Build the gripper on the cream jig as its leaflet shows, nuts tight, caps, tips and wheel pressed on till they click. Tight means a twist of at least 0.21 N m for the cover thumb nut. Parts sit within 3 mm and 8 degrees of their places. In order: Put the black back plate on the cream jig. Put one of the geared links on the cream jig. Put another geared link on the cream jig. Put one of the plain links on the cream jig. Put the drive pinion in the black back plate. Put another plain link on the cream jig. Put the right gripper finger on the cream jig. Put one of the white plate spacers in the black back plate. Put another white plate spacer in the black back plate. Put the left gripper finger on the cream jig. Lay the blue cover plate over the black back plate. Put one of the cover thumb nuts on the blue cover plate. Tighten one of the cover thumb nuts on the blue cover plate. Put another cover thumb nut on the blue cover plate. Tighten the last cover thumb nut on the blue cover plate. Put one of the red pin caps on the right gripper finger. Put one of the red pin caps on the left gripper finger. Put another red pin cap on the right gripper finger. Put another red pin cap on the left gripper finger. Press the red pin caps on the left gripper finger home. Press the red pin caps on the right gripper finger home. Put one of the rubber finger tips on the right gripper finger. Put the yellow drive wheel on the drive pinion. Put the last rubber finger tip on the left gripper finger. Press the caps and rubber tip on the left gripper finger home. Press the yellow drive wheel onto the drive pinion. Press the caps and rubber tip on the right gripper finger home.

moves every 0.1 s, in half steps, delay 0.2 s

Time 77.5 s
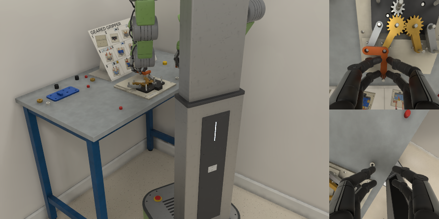C529 R529671690500600500599500483036t519474647i518526646m482526647r482474647e576617630 L467679691500600500439500421008t519511645i518488645m482486645r482511646e479632617

L500514498
L500508498
hold
hold
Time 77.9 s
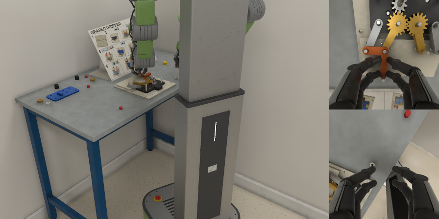C529 R529671690500600500599500483036t519474647i518526646m482526647r482474647e576617630 L467683691500600500439500421008t519511645i518488645m482486645r482511646e479632616

hold
Lt500487494i500520491m500519492r500480491
L500498498t500501500i500501500m500501500r500499500
Li500499500m500499500r500501500
Lt500501500i500499500m500499500r500501500
Lt500501499i500499499m500499499r500501499
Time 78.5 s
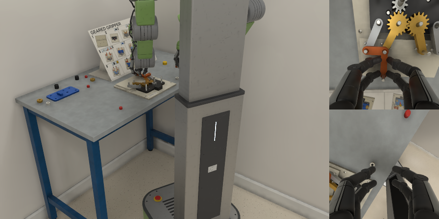C529 R529671690500600500599500483036t519474647i518526646m482526647r482474647e576617630 L467683692500600500439500421010t519513646i518487646m482485646r482512646e479632616

R499500498 L500498498t500502499i500498499m500498499r500502499
R490510498500498500500 L500496498t500510500i500491500m500491500r500510500
R481524495500496500500 L500492498t500511501i500489501m500489501r500512501
R468542494500488500500 L500484498m500493501
R461552493502482500500 L499474496
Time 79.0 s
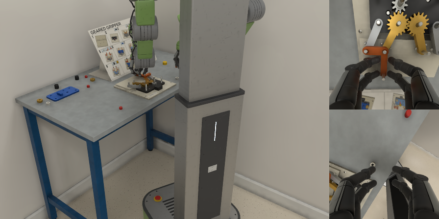C529 R529672690500600500599500484036t519474647i518526646m482526647r482474647e576617630 L467683691500600500439500421019t519518645i518482646m482481646r482517646e479632616

R463546493502484500500 L490468489500506500500
R473532493501488502500 L476466480500516500500t500501500
R487516495 L446472460500534500500
R495506497 L418482439498550500500
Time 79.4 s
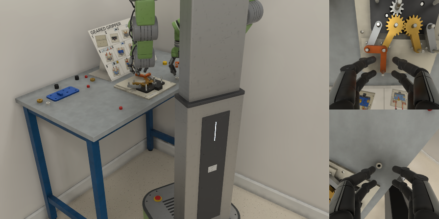C529 R522681689501600500600499493036t519474647i518526646m482527647r482474647e574620633 L466678691500600500437500422035t519526646i518474646m482474646r482526647e478632616

R499500498500500500500 L401492425498564500500
R500498498 L394496421500572500500
L392498418500578502500
L390500418499582504500
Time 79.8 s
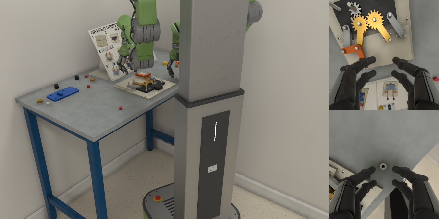C529 R520684689500600500600500496036t519474647i518526646m482527647r482474647e574621634 L451674680501600500416501446036t519526646i518474646m482474646r482526647e476632610

L392500418499584504500
L392500418498584501500
L392500418498584501500
L390500418499586504500
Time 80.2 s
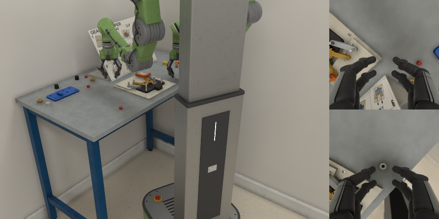C529 R520683689500600500600500496036t519474647i518526646m482527647r482474647e574621634 L429674664501600501400501501036t519526646i518474646m482474646r482526647e474631604

L390500418499586504500
L390500418500586502500
L390498418500584502500
L392498418499582504500
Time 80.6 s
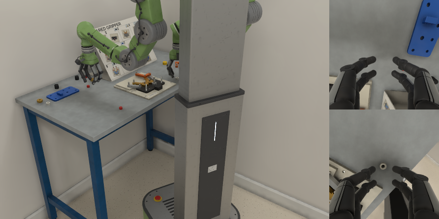C529 R520684689500600500600500496036t519474647i518526646m482527647r482474647e574621634 L406674648501600500418500557036t519526646i518474646m482474646r482526647e467628604

L392500420499580504500
L394502421500578502500
L399514424500572502500
L411528433499564504500
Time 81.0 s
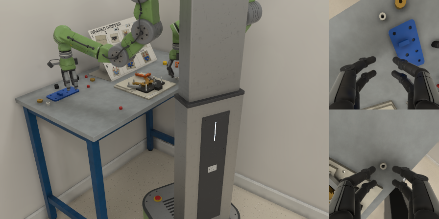C529 R519683689500600500600500496036t519474647i518526646m482527647r482474647e574621634 L383674632501600500464500593036t519526646i518474646m482474646r482526647e454623604

L443540455499548504500
L473542477500530502500
L494528492501516502500
hold
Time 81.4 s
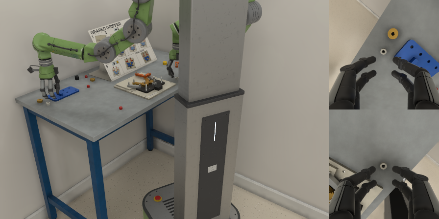C529 R519683689500600500600500496036t519474647i518526646m482527647r482474647e574621634 L365680619501600500508500600036t519526646i518474646m482474646r482526647e440618602

hold
L502498500
hold
hold
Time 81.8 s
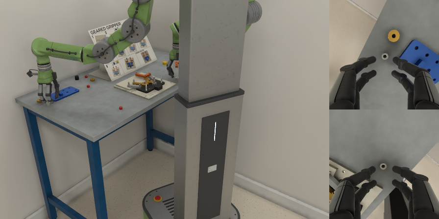C529 R519683689500600500600500496036t519474647i518526646m482527647r482474647e574621634 L364684618500600500515499599036t519526646i518474646m482474646r482526647e440619602

R500500500
hold
hold
R502498499
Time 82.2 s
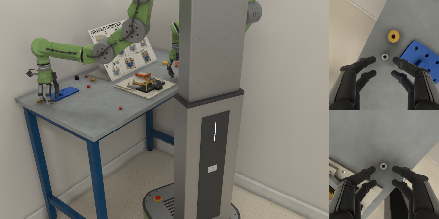C529 R519684689500600500600500496036t519474647i518526646m482527647r482474647e574621634 L364684618500600501515499599036t519526646i518474646m482474646r482526647e440619602

hold
hold
R502516499t500506500i500495500m500494500r500506500
R501532496t500512500i500489500m500489500r500511500
R502534499t500511500i500489500m500488500r500512500
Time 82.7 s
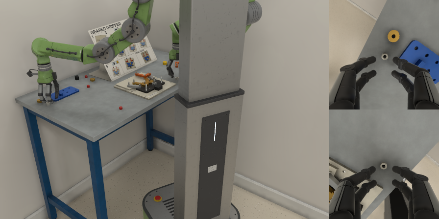C529 R519684689500600500600500496036t519474647i518526646m482526647r482474647e574621634 L364684618500600501515499599036t519526646i518474646m482474646r482526647e440619602

R502524499i500495500m500494500r500505500
R504512499i500496500m500496500r500504500
R502504499502498500500t500503499i500497499m500497499r500503499
hold
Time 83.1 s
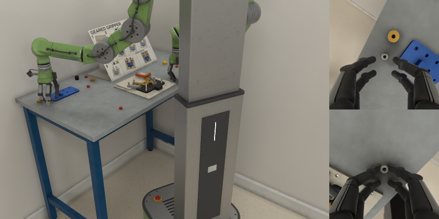C529 R519690689500600500600500496015t518486647i518517647m482515647r482485647e574623634 L364684618500600501515499599036t519526646i518474646m482474646r482526647e440619602

Rt500504499i500496499m500497499r500503499
hold
hold
hold
hold
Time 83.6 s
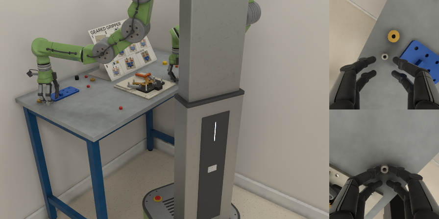C529 R519690689500600501600500497014t518486647i518517647m482512646r482489646e574623634 L364684618500600501515499599036t519526646i518474646m482474646r482526647e440619602

R504500499
R504496499
R502490499
R502482499
R502474499t500502499m500501500r500499500
R502468499i500497499
R502468500t500501499r500498500
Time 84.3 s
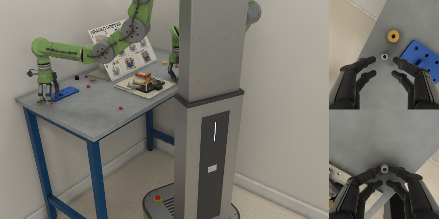C529 R519687689500600501600500497014t518487647i518517647m482512646r482489646e574622634 L364684618500600500515499599036t519526646i518474646m482474646r482526647e440619602

R502476500t500502499i500496499r500499500
R502488500t500503499i500495498m500499500r500501500
R502496499
hold
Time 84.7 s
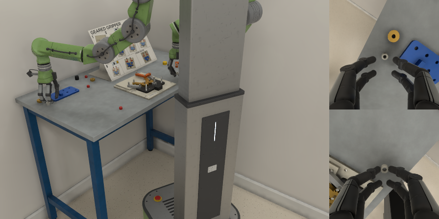C529 R519682689500600501600500497015t518486647i518517647m482513646r482487646e574621634 L364684618500600501515499599036t519526646i518474646m482474646r482526647e440619602

Ri500496499
R502496499
R498480493
R488464483
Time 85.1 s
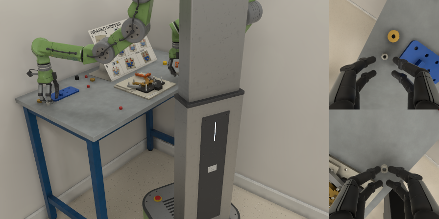C529 R519682689500600500600500497014t518486647i518516646m482512646r482489646e574621634 L364684618500600501515499599036t519526646i518474646m482474646r482526647e440619602

R463460456
R437468427
R419482409498500500500
R413492401
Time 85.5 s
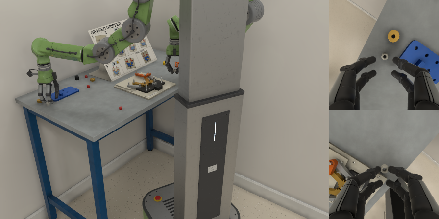C529 R514675683500600501600500497014t518486647i518516647m482512646r482489646e574619634 L364684618500600500515499599036t519526646i518474646m482474646r482526647e440619602

R409498398
R409498398
R413498401
R422500407497502503500
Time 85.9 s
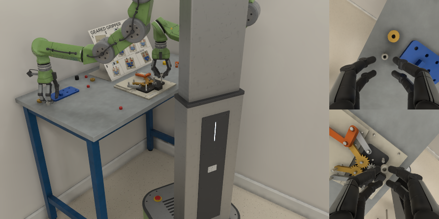C529 R495673663501600501600499497014t518486647i518516647m482512646r482489646e569620638 L364684618500600500515500599036t519526646i518474646m482474646r482526647e440619602

R440502426
R459504449
R479504474498500501500
hold
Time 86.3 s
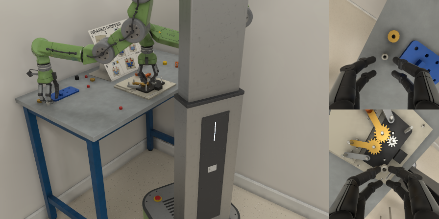C529 R480674646500600501600500496014t518486647i518516647m482512646r482489646e557621639 L364684618500600500515499599036t519526646i518474646m482474646r482526647e440619602

hold
hold
R502498499
hold
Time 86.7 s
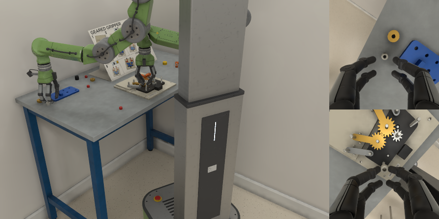C529 R478674644500600500600500496014t518486647i518516647m482512646r482489646e555621638 L364684618500600500515499599036t519526646i518474646m482474646r482526647e440619602

R500504498
R498508500501498502500
R500510500
R502508499
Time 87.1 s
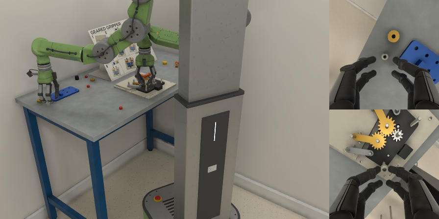C529 R478675644500600500600500496014t518486647i518516647m482512646r482489646e555621638 L364684618500600501515499599036t519526646i518474646m482474646r482526647e440619602

R504508499
R502510499
R502516500
R502520499
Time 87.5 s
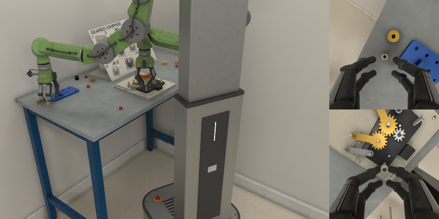C529 R477677644499600500600501497014t518486647i518516647m482512646r482489646e555622638 L364684618500600501515499599036t519526646i518474646m482474646r482526647e440619602

R502524499
R502524499
R502524500
R502522500
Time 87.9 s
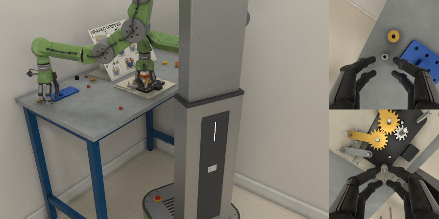C529 R477681644499600500600501497014t518486647i518516647m482512646r482489646e555623638 L364684618500600501515499599036t519526646i518474646m482474646r482526647e440619602

R504514499
R502504499
hold
hold
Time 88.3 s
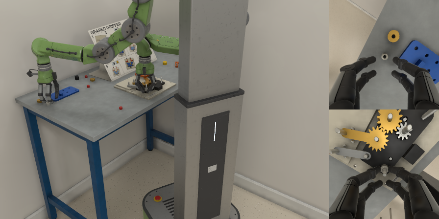C529 R477685644499600500600501497014t518486647i518516647m482512646r482489646e555624638 L364684618500600501515499599036t519526646i518474646m482474646r482526647e440619602

Rt500501500i500498499 L502514500t500495500i500505500m500505500r500494500
Rt500501500i500500501 L504530501498502501500t500490500i500511500m500511500r500489500
Rt500499500i500501500m500501500r500499500 L504532499t500489500i500512500m500512500r500488500
R502498499t500498500i500502500m500502500r500498500 L504522499t500498500i500504499m500504499r500496499
Rt500497500i500503500m500503500r500497500 L502510500t500498500i500504499m500504499r500496499
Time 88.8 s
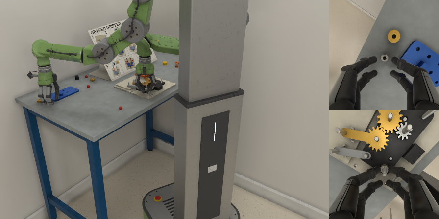C529 R477685644499600500600501497015t518486647i518517647m482512646r482489646e555624638 L364687618500600500515500599027t519521646i518478647m482478647r482521647e440619602

R502494500t500497500i500503500m500504500r500496500 Lt499500500i500501500m500501500r500499500
R502484500t500492500i500508500m500510501r500490501 Lt500498500i500503500m500503500r500497500
R504472501t500491500i500509500m500512501r500488501
R506462508i500505500 Li500503499
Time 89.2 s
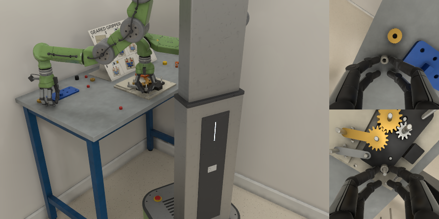C529 R477685644499600500600501497020t518483647i518519647m482514646r482486646e555624638 L364690619500600500515501599016t519517646i518484646m482485646r482515646e440620602

R512458519 Lt500498499i500503499m500502499r500498499
R522462553
R537472585500500498500r500499500 Lm500501500
R547484610 L504498499
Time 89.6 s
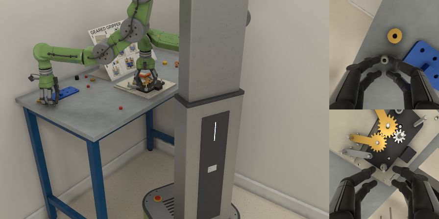C529 R478678646499600500600501497036t518474647i518527647m482526647r482475647e556622638 L364690619500600500515500599015t519516646i518485646m482487646r482512646e440620602

R551492619 L504494499
R552496624 L502488499
R555498622 L500480498
R554498624 L500470498
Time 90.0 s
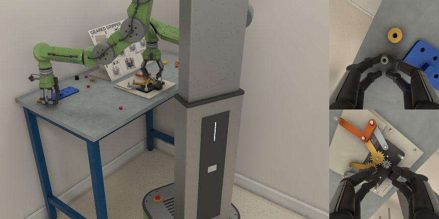C529 R487674667499600500600501497037t518474647i518527647m482526647r482474647e560621641 L365690619500600499515501599015t519516646i518485646m482488646r482512645e440620602

R554500624 L502466500
R554500624 L504468501
R554500624 L502474500
R554500626
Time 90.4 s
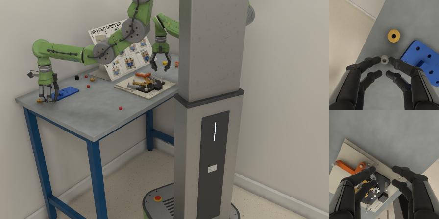C529 R498674692499600499600501497037t518474647i518527647m482526647r482474647e560619646 L364685618499600500515501599015t519516646i518485646m482488646r482512645e440619602

R554500626 L502494499
R554500624
R552500624
R550510617
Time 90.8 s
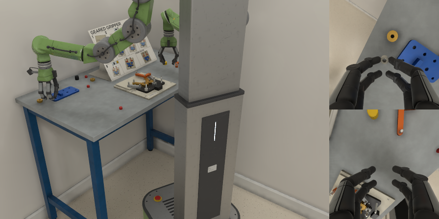C529 R509674717499600499600501497037t518474647i518527647m482526647r482474647e556617656 L364682619499600500515501599015t519516646i518485646m482488646r482512645e440619602

R545522603
R532534572
R518538537
R507526512
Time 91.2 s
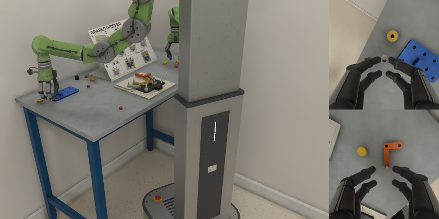C529 R519676741500600499600500497037t518474647i518527647m482526647r482474647e554614672 L364682619500600499515501599015t519516646i518485646m482488646r482512645e440619602

hold
hold
R502500499
hold
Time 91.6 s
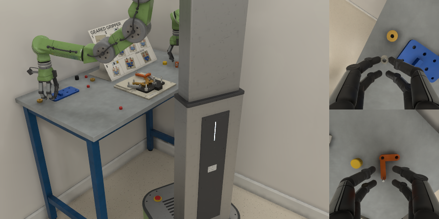C529 R521682746500600500600500497037t518474647i518527647m482526647r482474647e553614675 L364682619500600499515501599015t519516646i518485646m482488646r482512645e440619602

hold
L504498501
R502500500
hold
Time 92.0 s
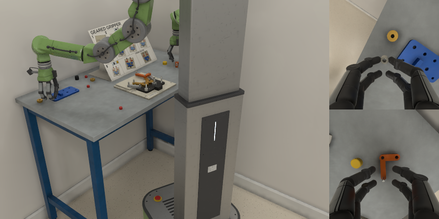C529 R521682746500600500600500497037t518474647i518527647m482526647r482474647e553614675 L364682619500600499515501599015t519516646i518485646m482488646r482512645e440619602

hold
hold
L511478507500496500500
L522458518500492500500
L549456543500482500500
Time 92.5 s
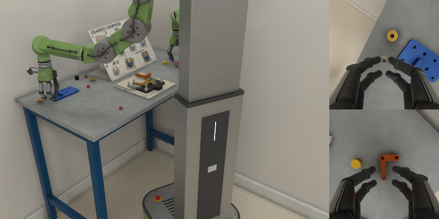C529 R521682746500600500600500497037t518474647i518527647m482526647r482474647e553614675 L365682619500600499515501599015t519516646i518485646m482488646r482512645e440619602

L579468566500474500500
L599480584500468498500
L608490590500464498500
L612498589500460498500
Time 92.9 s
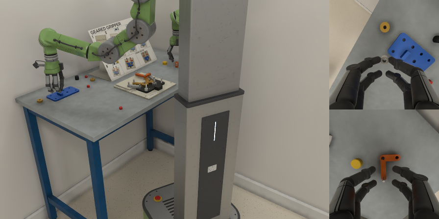C529 R521682746500600500600500497037t518474647i518527647m482526647r482474647e553614675 L374674627499600499504501600015t519516646i518485646m482488646r482512645e448620604

R502498499 L615500585500460498500
L617500580500460498500
L619500578502458499500
L622500573502456499500
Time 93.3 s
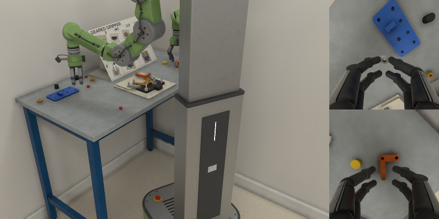C529 R521682746500600500600500497037t518474647i518527647m482526647r482474647e553614675 L396673644499600499477501597015t519516646i518485646m482488646r482512645e462624605

L625500569502456499500
L629498564500456498500
L632500559501456496500
L633500553503458497500
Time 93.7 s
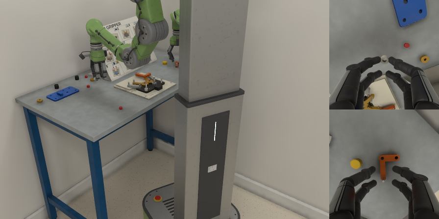C529 R521682746500600500600500497037t518474647i518527647m482526647r482474647e553614675 L421673659499600500449500586015t519516646i518485646m482488646r482512645e472627604

L635500547502458499500
L637498539500458498500
L640498534501458496500
L639500527501460496500
